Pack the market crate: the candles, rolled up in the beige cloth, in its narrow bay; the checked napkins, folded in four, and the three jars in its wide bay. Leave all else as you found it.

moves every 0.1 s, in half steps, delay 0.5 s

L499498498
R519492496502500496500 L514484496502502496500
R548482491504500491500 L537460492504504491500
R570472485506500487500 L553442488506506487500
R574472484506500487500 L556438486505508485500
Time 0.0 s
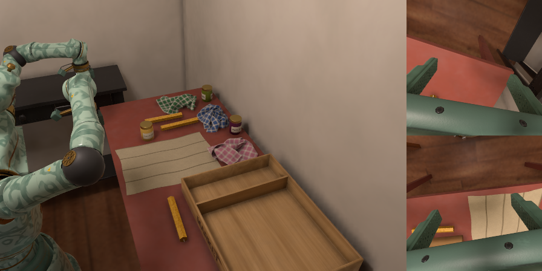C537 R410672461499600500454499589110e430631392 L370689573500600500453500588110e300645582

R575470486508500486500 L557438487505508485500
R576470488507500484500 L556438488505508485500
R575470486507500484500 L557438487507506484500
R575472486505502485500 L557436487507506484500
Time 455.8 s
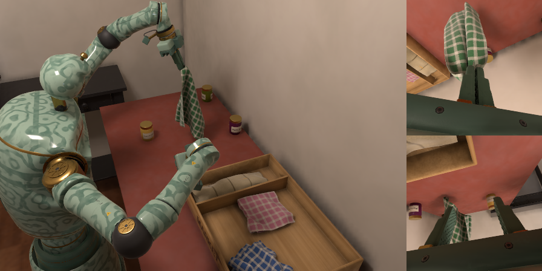C537 R484687463473568568407500464059e459662365 L479640539534594502528488595002e406620571

R489506509508500502500 L489498458485468502500e502490483
R490508511508500502500 L489498458485470502500e507496484
R490508511506500503500e498500497 L489498458485470502500e511502487
R490508511505500501500 L489498458484470500500e511500487
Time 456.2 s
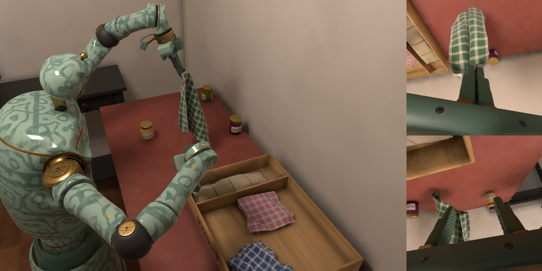C537 R483689465472565571407500464059e459663365 L479640530534594500509497600002e406618568

R489504509505500501500 L490498459487472501500e504496486
L492506470491482501500
R497500502 L493514483
L494520494
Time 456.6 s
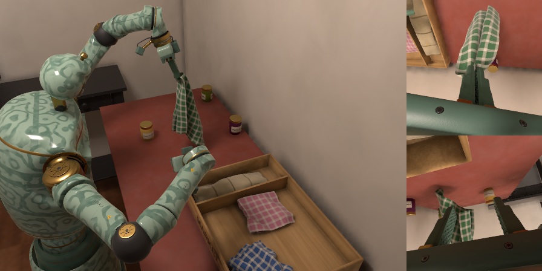C537 R481691467471560575407500464059e459664365 L476640520533594497483509598002e406615564

L495518496
L497510495
hold
hold
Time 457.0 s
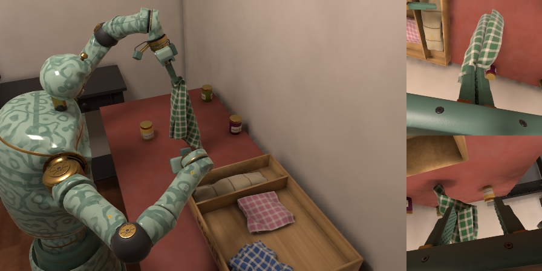C537 R479692468471558576407500464059e458664364 L475640513534594495467517593002e407615562

hold
hold
hold
L497500499500498500500
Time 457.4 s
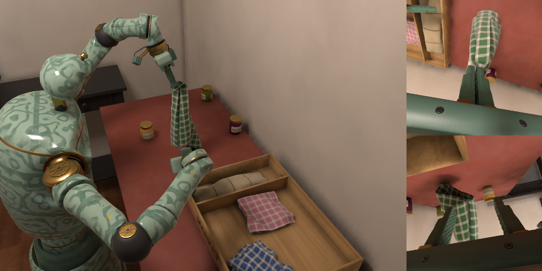C537 R479692469470558576407500464059e458664364 L474644512534594495468517593002e407616563

hold
hold
hold
hold
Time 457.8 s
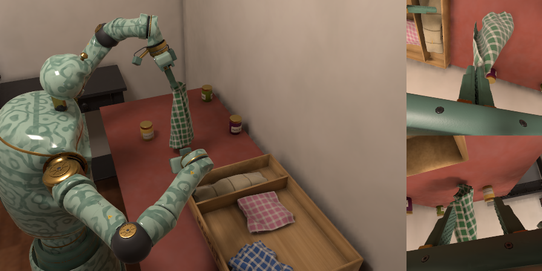C537 R479692469471558576407500464059e458664364 L474644512533594495468517593002e407616563

hold
hold
hold
hold
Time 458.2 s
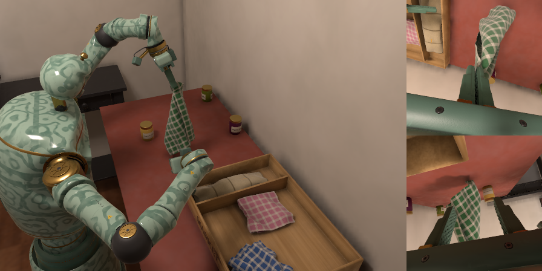C537 R479692469471558576407500464059e458664364 L474644512533594495467517593002e407616563

hold
hold
hold
hold
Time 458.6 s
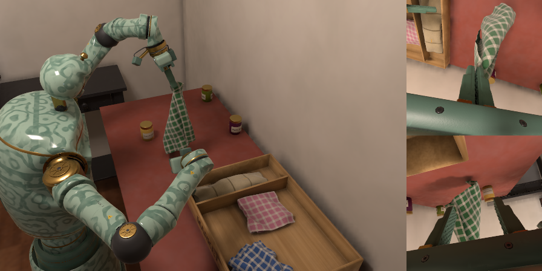C537 R479692469470558576407500464059e458664364 L474644512533594495467517593002e407616563

hold
hold
hold
hold
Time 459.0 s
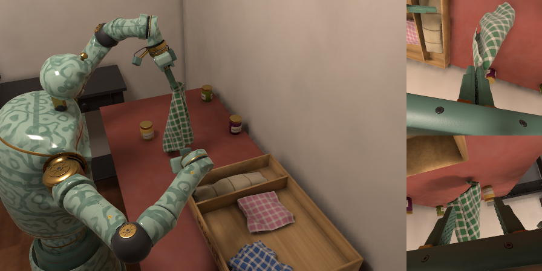C537 R479692469471558576407500464059e458664364 L474644512533594495467517593002e407616563

hold
hold
hold
hold
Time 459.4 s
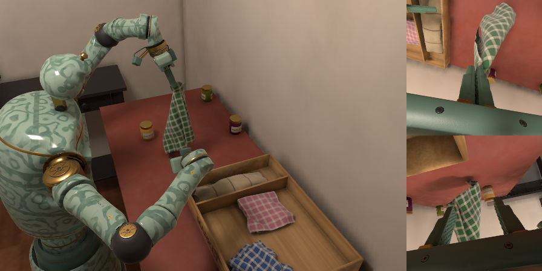C537 R479692469471558576407500464059e458664364 L474644512533594495467517593002e407616563

hold
hold
hold
hold
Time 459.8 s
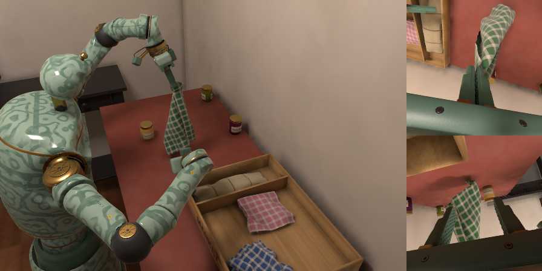C537 R479692469471558576407500464059e458664364 L474644512533594495467517593002e407616563

hold
hold
hold
hold
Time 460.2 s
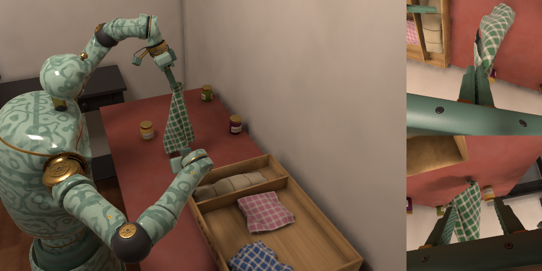C537 R479692469471558576407500464059e458664364 L474644512533594495467517593002e407616563

hold
L500500500
L500504500
L500506500
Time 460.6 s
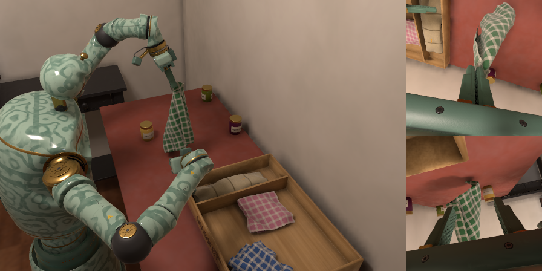C537 R479692469471558576407500464059e458664364 L474644512533594495467517593002e407616563

L498506501
L498506501
L497506499
L497506499
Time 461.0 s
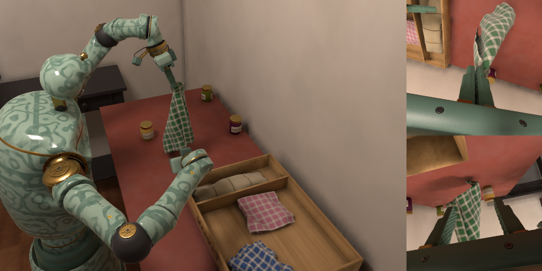C537 R479692469471558576407500464059e458664364 L474644512533594495467517593002e407616563

L500506500
L500506500
L497506499
L497504499
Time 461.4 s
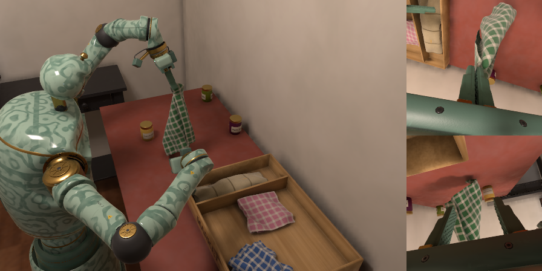C537 R479692469471558576407500464059e458664364 L474646512533594495467517593002e408616564

L498504501
L500506500
L500506500
L497506499
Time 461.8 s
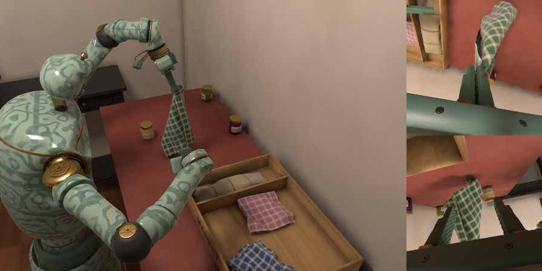C537 R479692469470558576407500464059e458664364 L474647512533594495467517593002e408617564

L497504499
L498502501
hold
hold
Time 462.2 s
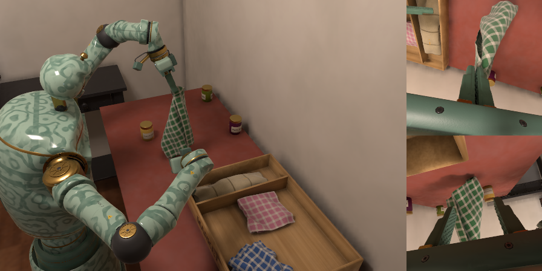C537 R479692469470558576407500464059e458664364 L474649512533594495467517593002e408618565

hold
hold
hold
hold
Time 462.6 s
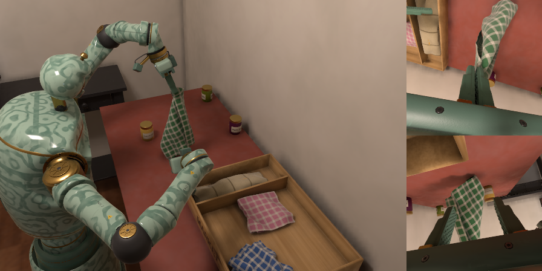C537 R479692469471558576407500464059e458664364 L474649512533594495467517593002e408618565

hold
hold
hold
L499492498503512498500
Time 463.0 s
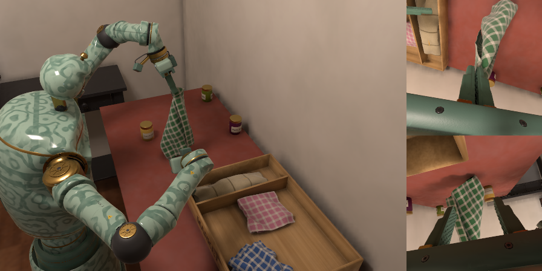C537 R479692469471558576407500464059e458664364 L474649512533594495467517593002e408618565

L499486498508524498500
L498482501511530498500
L498482501511530498500
L498480501512530497500
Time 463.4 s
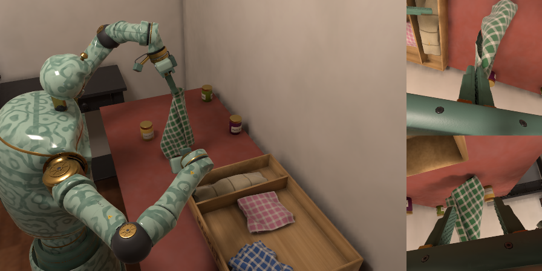C537 R479692469470558576407500464059e458664364 L474649512533594495467517593002e408618565

L499482498512530497500
L499488498512532497500
L499494498511532498500
L498498501511532498500
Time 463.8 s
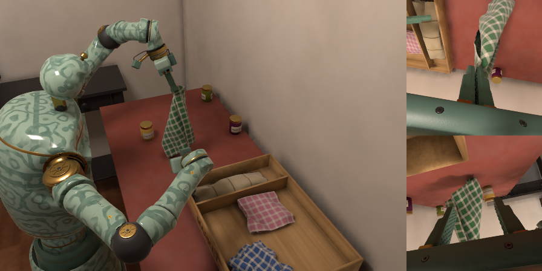C537 R479692469471558576407500464059e458664364 L474646512534594494486511598002e409619565

L498500501513534499500
L498500501513534499500
L500498500512532497500
L500498500512532497500
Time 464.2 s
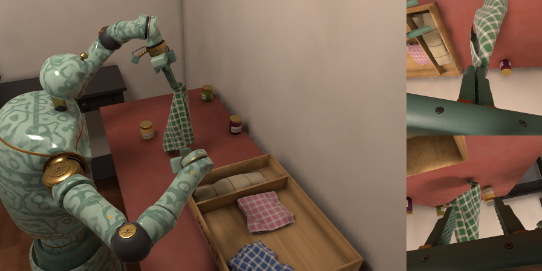C537 R479692469471558576407500464059e458664364 L474644512534594495508503600002e410619564

L498498501512532497500
L498498501512532497500
L500498500511532498500
L500500500512534500500
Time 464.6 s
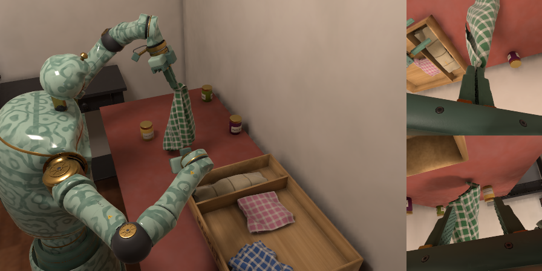C537 R479692469471558576407500464059e458664364 L474644512533594495529495596002e412621564

L497498499512534497500
L498498501512532497500
L498498501512532497500
L500500500512532497500
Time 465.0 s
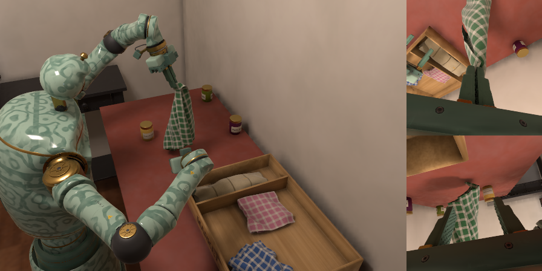C537 R479692469471558576407500464059e458664364 L475644513534594495553485584002e414624565

L499500498512534497500
L498498501512534500500e512516497
L498498501511532498500
L500500500512532497500
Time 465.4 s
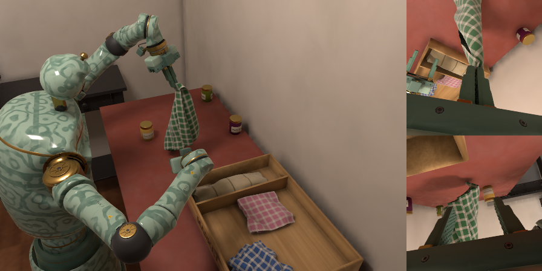C537 R479692469471558576407500464059e458664364 L475643513534594495571478567002e416626565

L500498500512532497500
L497496499512532497500
L498498501512532497500
L498500501511534498500
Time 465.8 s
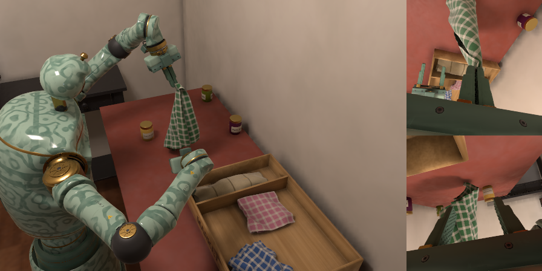C537 R479692469471558576407500464059e458665364 L475644513534594494584473547002e418629564

L500500500512534500500
L500498500512534500500
L500498500511532498500e502502499
L498500501511532498500
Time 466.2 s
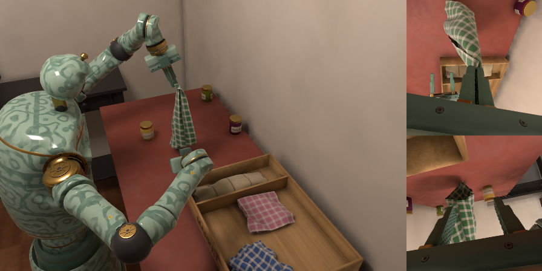C537 R479692469471558576407500464059e458665364 L475643513534594495592468523002e419631564

L499498503511532498500e498498501
L498498501511532498500
L498498501511532498500
L498500501511534498500e500498500
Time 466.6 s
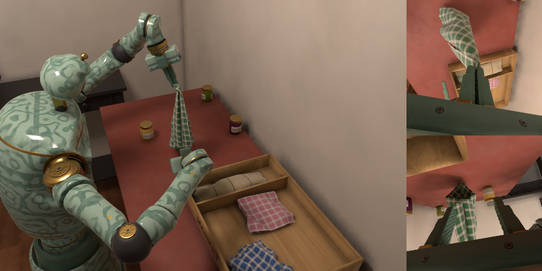C537 R479692469471558576407500464059e458665364 L475643513533594494594467501002e420632563

L501500502511534498500
L499498503511534498500
L498498501511532498500e500500500
L500498500511532498500e494492501
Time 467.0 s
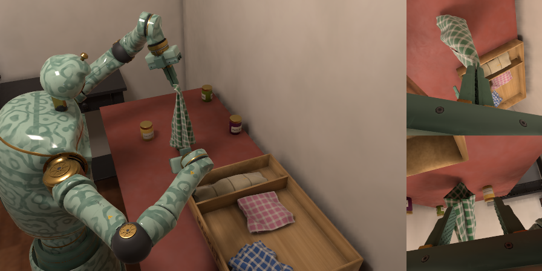C537 R479692469471558576407500464059e458665364 L475643513533594493590467473002e421633564

L498498501511532498500
L498500501509532499500
L500500500509534499500e500500500
L500498500511534498500
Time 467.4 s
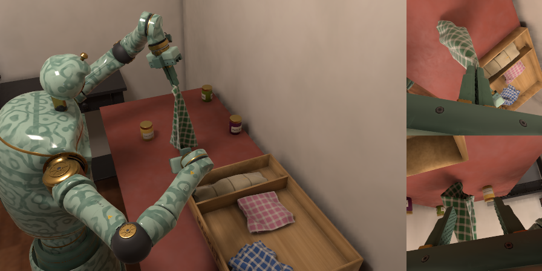C537 R479692469470558576407500464059e458664364 L475643514532595493581469450002e421633564

L499498503511532498500e497494499
L499500503511530498500
L500500504510528497500
L499500503508528498500
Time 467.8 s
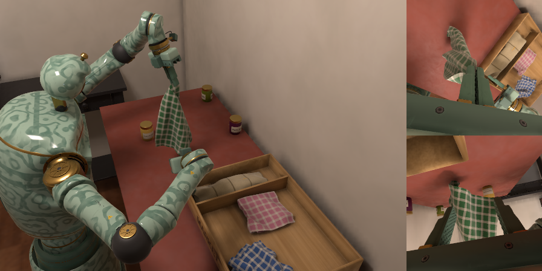C537 R479692469470558576407500464059e458665364 L475644514530595492566473430002e421633564

L499502503508526498500e498498504
L498506501506518499500
L497506499503508498500
L499508498
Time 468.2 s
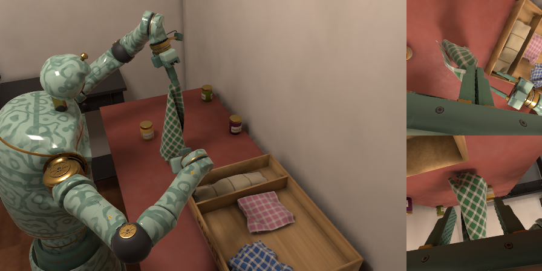C537 R479692469470558576407500464059e458665364 L476643514530595492551477417002e420632564

L500506500500502500500
L498506501
L498506501
L498506501
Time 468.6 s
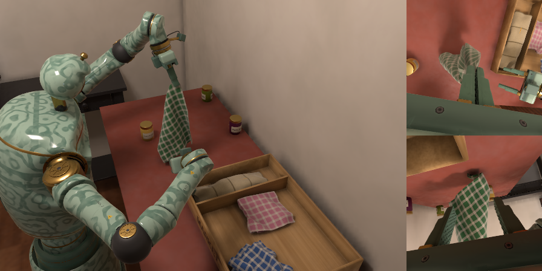C537 R479692469471558576407500464059e458664364 L476644515530595492537481409002e420633564

L498506501
hold
hold
L499498498
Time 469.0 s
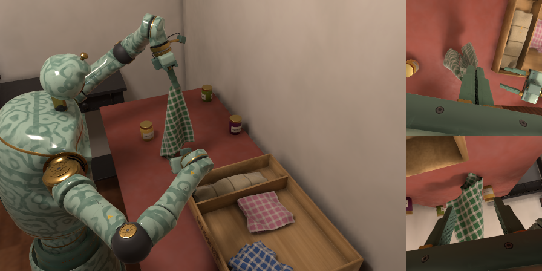C537 R479692469470558576407500464059e458664364 L476646515530595492536481409002e421634565

hold
hold
hold
hold
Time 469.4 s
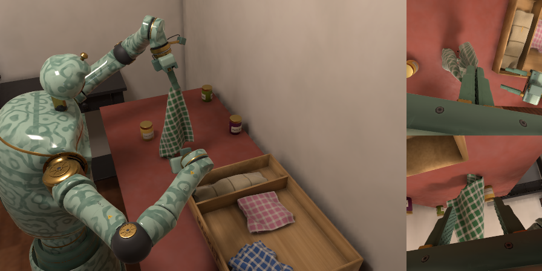C537 R479692469470558576407500464059e458664364 L476647515530595492536481409002e421635566

hold
hold
hold
hold
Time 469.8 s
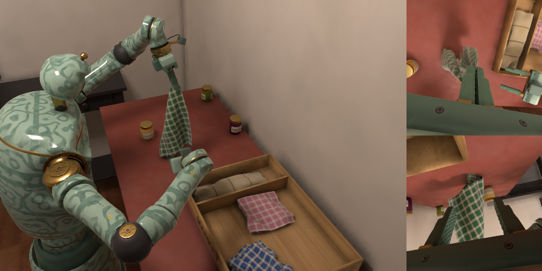C537 R479692469471558576407500464059e458664364 L476647515530595492536481409002e421635565

hold
hold
hold
hold
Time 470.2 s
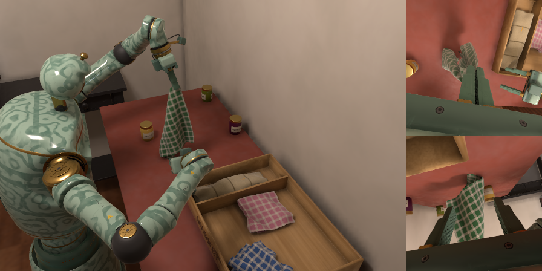C537 R479692469471558576407500464059e458664364 L476647515530595492536481409002e421635565

hold
hold
hold
hold
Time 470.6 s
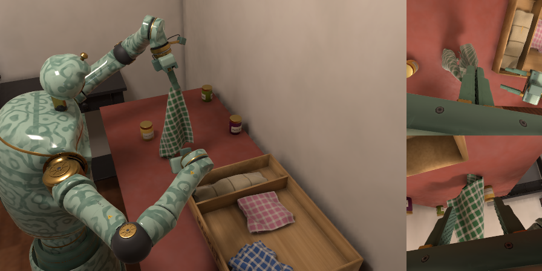C537 R479692469470558576407500464059e458664364 L476647515530595492536481409002e421635565

hold
hold
hold
hold
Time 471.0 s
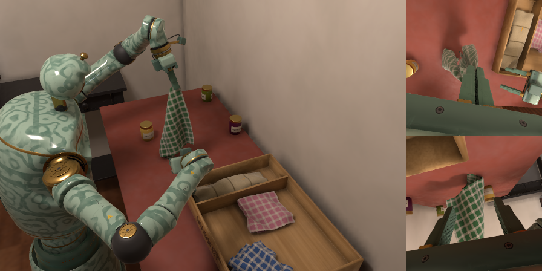C537 R479692469470558576407500464059e458664364 L476647515530595492536481409002e421635565

hold
hold
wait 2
L497490499
L497482499
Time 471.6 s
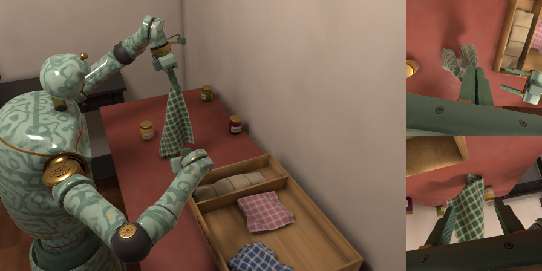C537 R479692469471558576407500464059e458664364 L476647515530595492536481409002e421635565

L498478501
L500480500
L499486498
L499490498
L497492499
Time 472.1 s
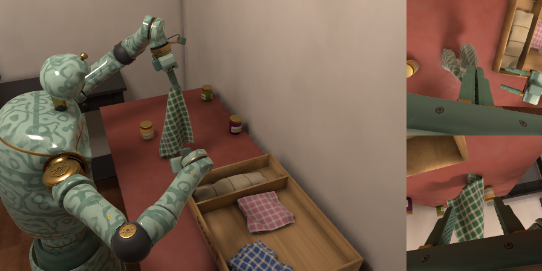C537 R479692469470558576407500464059e458664364 L476646515530595492536481409002e421634565

L498494501
L498494501
L500494500
L499492498
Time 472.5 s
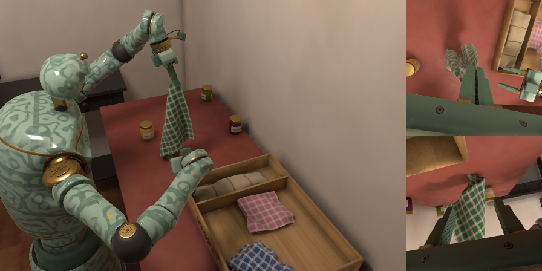C537 R479692469471558576407500464059e458664364 L476643515530595492536481409002e420632564

L497494499
L497494499
L498494501
L498492501
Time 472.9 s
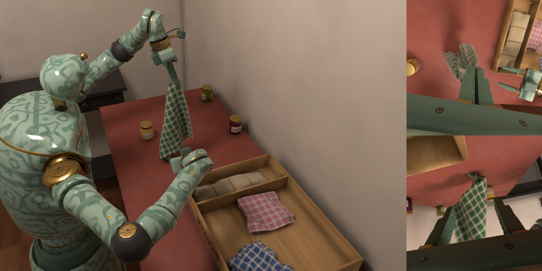C537 R479692469470558576407500464059e458664364 L476641515530595492536481409002e420631563

L498492501
L499492498
L499494498
L499494498
